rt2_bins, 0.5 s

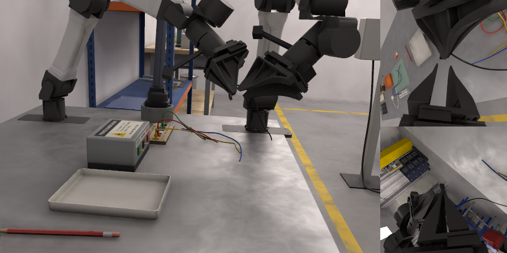R 324 199 1023, 53 63 -57, -61 -18 -77, 3. L 339 227 1027, 16 -68 -72, -53 55 -64, 24. Camera 1118 141 1168, -96 -3 -28, -5 100 4

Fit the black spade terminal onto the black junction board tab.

0 101 103 122 121 170 145 255 105 145 134 191 96 121 175
